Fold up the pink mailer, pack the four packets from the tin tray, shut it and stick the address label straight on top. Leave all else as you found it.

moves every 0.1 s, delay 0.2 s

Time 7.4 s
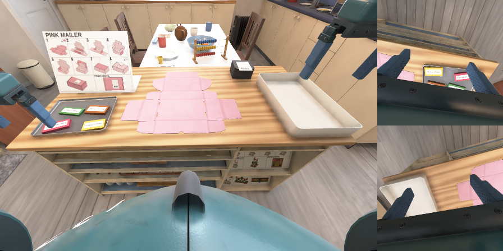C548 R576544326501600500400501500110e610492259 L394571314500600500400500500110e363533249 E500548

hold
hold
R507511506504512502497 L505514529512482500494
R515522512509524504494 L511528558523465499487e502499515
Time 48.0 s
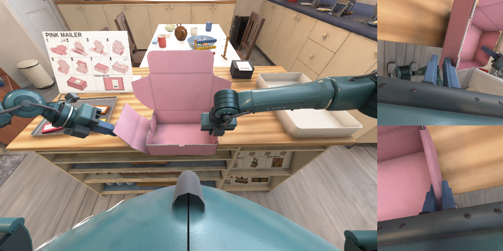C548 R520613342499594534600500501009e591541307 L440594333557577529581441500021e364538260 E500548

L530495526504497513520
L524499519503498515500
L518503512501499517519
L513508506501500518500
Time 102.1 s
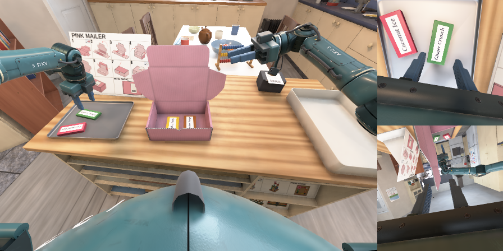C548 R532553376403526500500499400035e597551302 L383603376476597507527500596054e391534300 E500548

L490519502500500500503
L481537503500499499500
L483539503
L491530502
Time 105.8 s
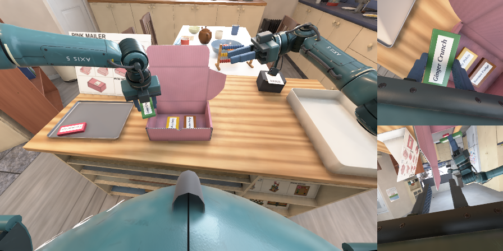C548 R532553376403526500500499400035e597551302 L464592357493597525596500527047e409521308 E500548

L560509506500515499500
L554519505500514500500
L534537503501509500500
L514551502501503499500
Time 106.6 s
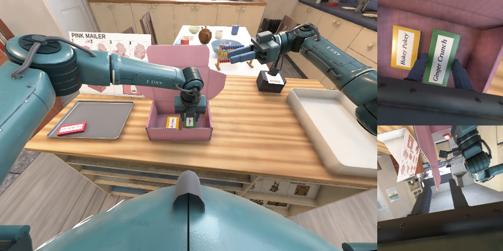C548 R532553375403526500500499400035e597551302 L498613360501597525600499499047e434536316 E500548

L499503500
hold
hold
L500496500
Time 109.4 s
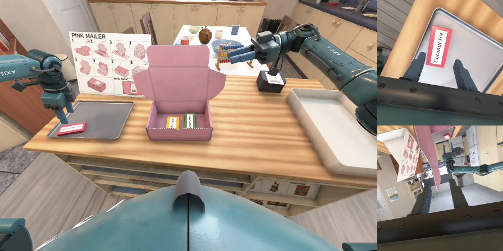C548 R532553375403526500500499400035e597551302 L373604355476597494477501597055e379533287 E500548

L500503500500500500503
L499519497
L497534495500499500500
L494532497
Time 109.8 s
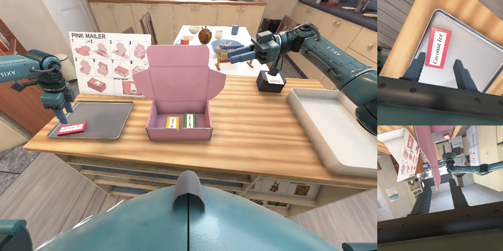C548 R532553376403526500500499400035e597551302 L373604355475597494477500597058e379533287 E500548

L493521501
L496511503
L499505503
L499507503
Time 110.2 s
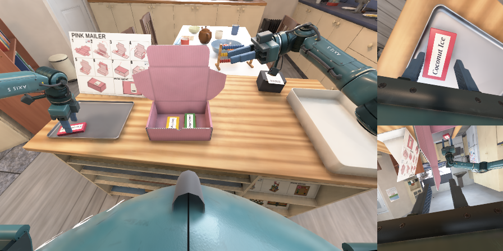C548 R532553375403526500500499400035e597551302 L371616354475597493476501597058e379538289 E500548

L499510503
L499511503501500500474
hold
hold
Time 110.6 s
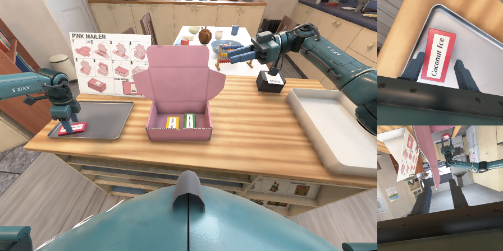C548 R532553376403525500500499400035e597551303 L370617356475597492476502597059e380539291 E500548

hold
hold
hold
hold
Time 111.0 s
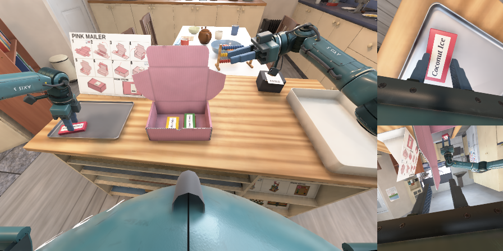C548 R532553376403525500500499400035e597551303 L370617356476597493476501597039e380539291 E500548

hold
L499511499502500500504
hold
hold
hold
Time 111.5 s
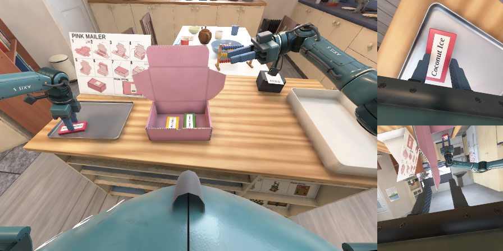C548 R532553376403525500500499400035e597551303 L370617356476597493476501597038e380539291 E500548

hold
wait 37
L499508499
L499501499
L500489499
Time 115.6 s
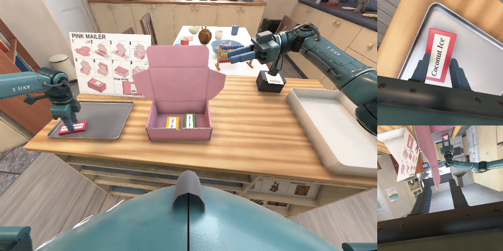C548 R532553376403525500500499400035e597551303 L370616356476597494476500597037e380539290 E500548

L502471500
L504468501
L502484500e500490499
hold
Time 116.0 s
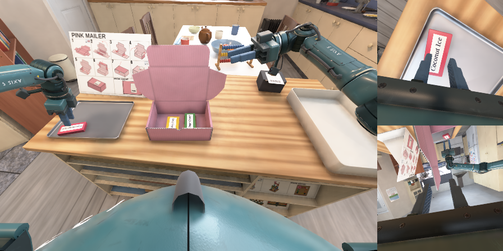C548 R532553376403525500500499400035e597551303 L372607356476597495476499597032e379535288 E500548

hold
hold
L510502500500500500520
L517506499500500500530
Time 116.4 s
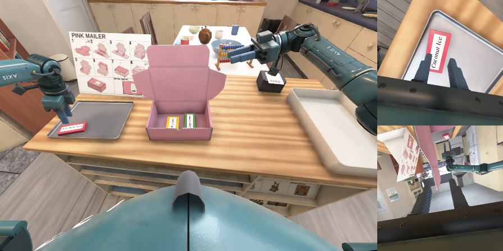C548 R532553376403526500500499400035e597551302 L372607356476597494476500597032e379534288 E500548

L511511498
L501516498
L496519498
L495520499
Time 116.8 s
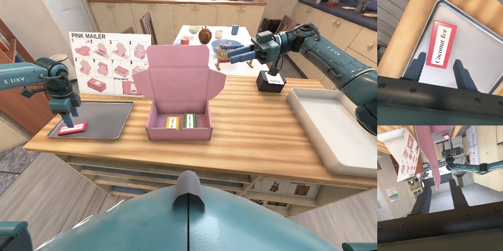C548 R532553376403526500500499400035e597551302 L376611355476597494476500597062e379535289 E500548

L496518499
L496515499
L497509499
hold
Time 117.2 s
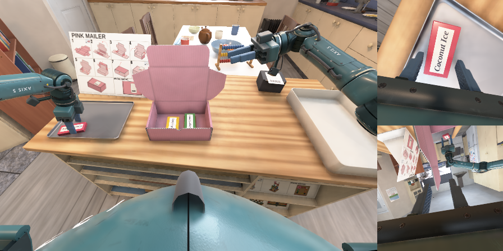C548 R532553375403526500500499400035e597551302 L374618355476597494476500597062e380538289 E500548

L500500500
hold
L500500500500500500473
hold
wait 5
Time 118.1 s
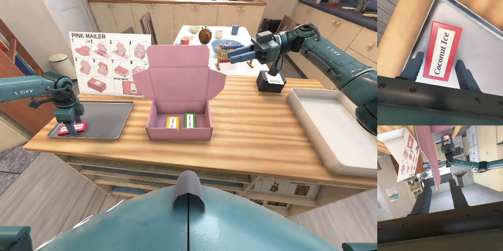C548 R532553376403526500500499400035e597551302 L374620355476597494476500597057e380539289 E500548

hold
L500499500
L500494500
L500485501
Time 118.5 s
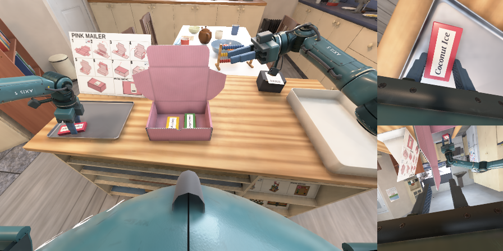C548 R532553375403526500500499400035e597551302 L374619355476597494476500597049e380539289 E500548

L502472501
L505465501
L503476501
L501492500
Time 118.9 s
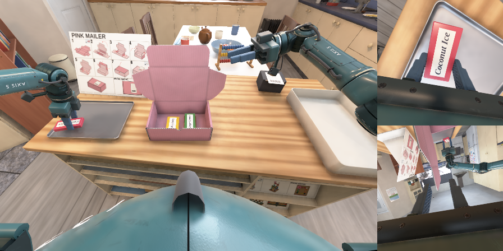C548 R532553375403526500500499400035e597551302 L375609355476597495476499597049e379535288 E500548

hold
hold
L523482501500505501500
L546467502500511501500e506481504
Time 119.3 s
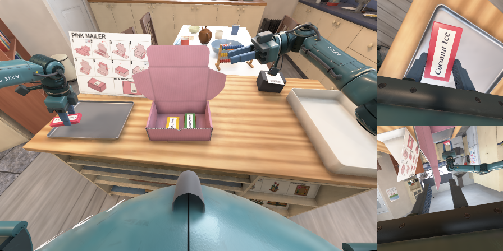C548 R532553375403526500500499400035e597551302 L375607355476597494476500597049e379534287 E500548

L560472502500521500500e508483506
L566486501499532499500e510489509
L566493501499536500500e512491511
L567494501500537500500e515492514
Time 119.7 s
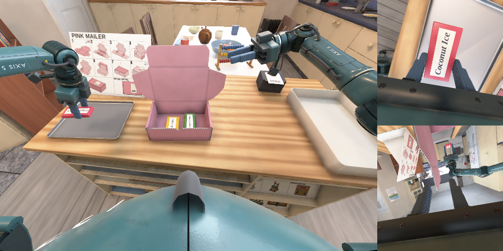C548 R532553376403526500500499400035e597551302 L399596356475597502508500600049e382527290 E500548

L569494501500537499500e518492516
L569494501499537499500e522492518
L568494502499537499500
L567496502500536499500
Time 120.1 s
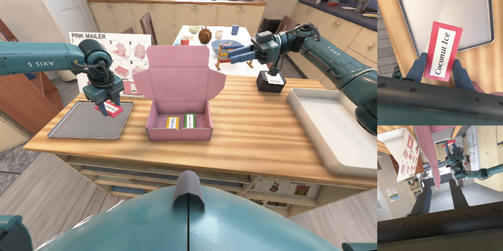C548 R532553376403526500500499400035e597551302 L426594356478597514555500584049e387525295 E500548

L568498502500537499500
L568501503500538499500
L566508505500538499500e535505520
L560518505500536499500e534510518
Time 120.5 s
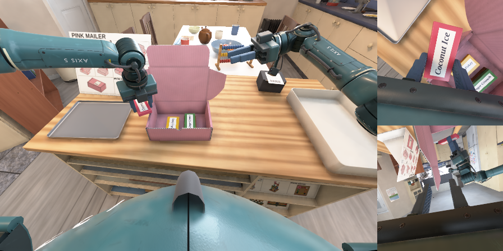C548 R532553375403526500500499400035e597551302 L460592357491597524594500533049e403524306 E500548

L539539503500522499500e526521515
L517555502500507499500e516529511
L504547501e508523506
L500529500
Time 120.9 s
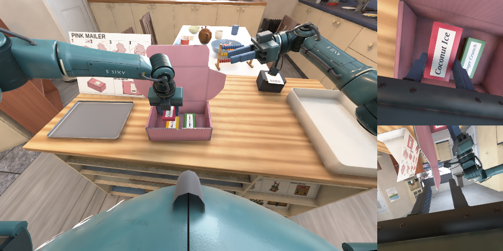C548 R532553375403526500500499400035e597551302 L478608359500597526600500499049e416532313 E500548

L499515500
L499508500500500500511
L499503500
hold
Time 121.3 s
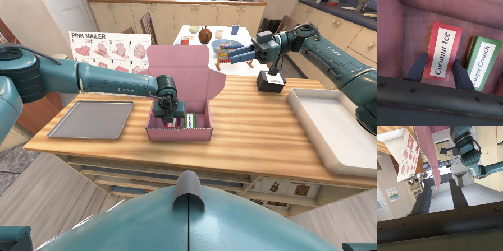C548 R532553376403526500500499400035e597551302 L479616359501597526600499499051e417536314 E500548

hold
L499496500
L499476499
L500455497
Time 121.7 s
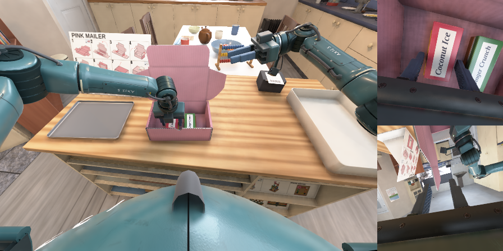C548 R532553375403526500500499400035e597551302 L478616359501597526600499499060e417536313 E500548

L499445497
L499448497
L500469498
L500490499
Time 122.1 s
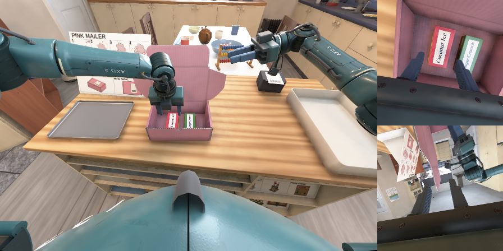C548 R532553376403526500500499400035e597551302 L478594358501597526600499499060e413525311 E500548

hold
hold
R478500506501500500500 L479483499500508500497
R457500511502500500495 L458466500501517499500
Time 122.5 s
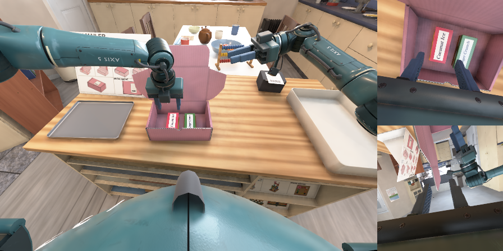C548 R532553375403526500500499400035e597551302 L478591357501597526600499499060e413524310 E500548

R449499507 L450460507501526497492
R455500502501500500489 L453462515501534497486e461498474
R473501501 L462467520501539497500
R488500500500501500478 L468473521502541497493
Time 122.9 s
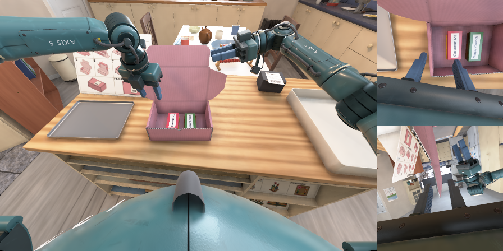C548 R512553379403525500500501400022e588551308 L459576360513596526593497462043e394522299 E500548

R496500500 L473481522502542497500e495515500
L477486523503543497500e505522510
R500501499504500500500 L481493523503542497492e515520517
R500502495515500500500 L485499522502538497500
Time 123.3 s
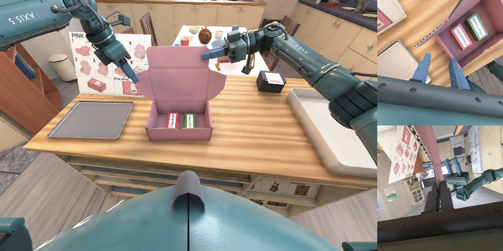C548 R509553379403525501499501400003e587551308 L447566369529594518559497419036e390525298 E500548

R500503491524500500500 L488501522502535497500
R500504490527500500500 L490501518502528498500
R500506488530500500500 L494501510502515499500
R500508486532499501500 L498500503
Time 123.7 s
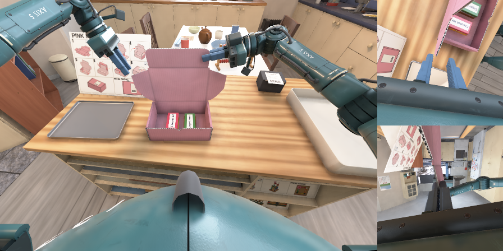C548 R509553375403524509499530405002e593555304 L439566379538592500503499400028e404531308 E500548

R500509485532499501500
R499511486532499501500
R499512488532499501500
R499514489532499501500
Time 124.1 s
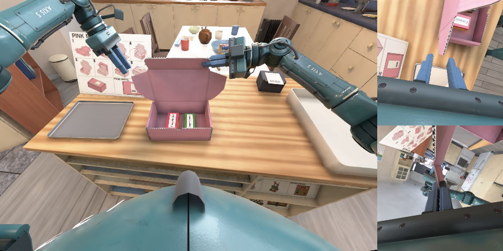C548 R509556369404518519499571430002e601563297 L439566380538592500499501400028e405531308 E500548

R499514489532499501500
R499516490534499501500
R498519493543499501500
R498522497548499501500
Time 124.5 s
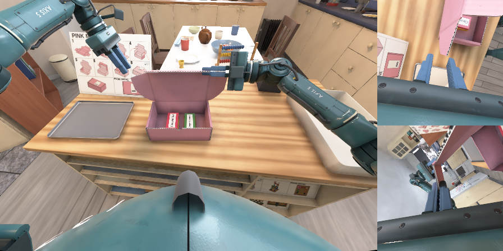C548 R509560364404506526499597474002e603574289 L439566380538592500499501400028e405531308 E500548

R498520501546499501500
R498518504539500501500
R499514504528501501500
R499510503516501500520
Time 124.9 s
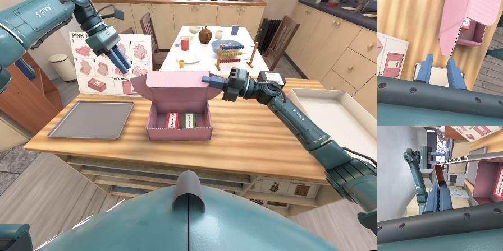C548 R509568364403489523499591542002e593591285 L439566380538592500499501400028e405531308 E500548

R499505502502501500500
R499499501487500500533
R499492505473500500500
R500488508467500500529
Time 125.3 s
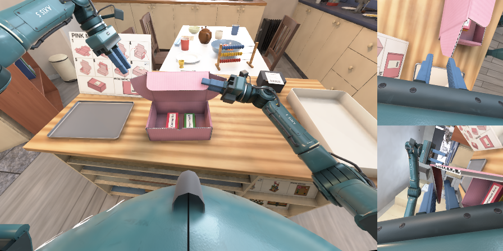C548 R509569364403488523500588547026e591592284 L439566380538592500499501400028e405531308 E500548

R504489505470500499500
R513493501478500499500
R532496500488501500500
R543499500499498498500
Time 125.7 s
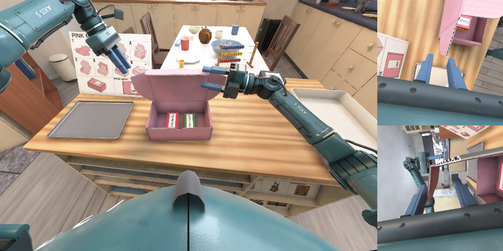C548 R511565366403498526500600506055e599582287 L439566380538592500499501400028e405531308 E500548

R538501500512489490500
R526500501521482482496
R516500503524479479500
R509501505524479479493
